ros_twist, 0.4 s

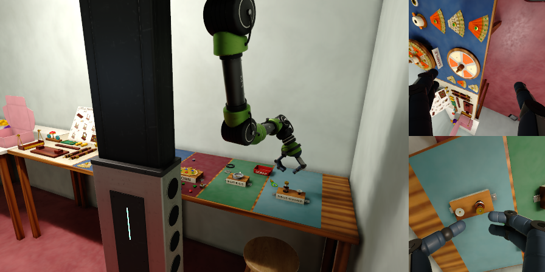R 462 -423 940, 0 0 -100, 27 96 0, 34, tips 0 -26 130, 12 25 130, -12 25 130. L 282 427 1048, 33 34 -88, -94 6 -33, 126, tips 0 75 145, 12 -74 147, -12 -74 147. Base. Camera -689 -454 1441, 89 36 -29, 38 -93 0

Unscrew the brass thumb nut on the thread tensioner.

right_twist: {linear: {x: 0.008, y: 0.004, z: -0.035}, angular: {x: 0.01, y: 0.01, z: -0.59}}
right_gripper: {position: 0.029}
right_thumb: {thumb_x: 0.000, thumb_y: 0.009, thumb_z: -0.004}
right_index: {index_x: 0.000, index_y: -0.007, index_z: -0.001}
right_middle: {middle_x: 0.000, middle_y: -0.007, middle_z: -0.001}
left_twist: {linear: {x: 0.000, y: 0.000, z: 0.000}, angular: {x: 0.00, y: 0.00, z: 0.00}}
left_gripper: {position: 0.126}
left_thumb: {thumb_x: 0.000, thumb_y: 0.000, thumb_z: 0.000}
left_index: {index_x: 0.000, index_y: 0.000, index_z: 0.000}
left_middle: {middle_x: 0.000, middle_y: 0.000, middle_z: 0.000}
cmd_vel: {linear: {x: 0.000, y: 0.000}, angular: {z: 0.000}}
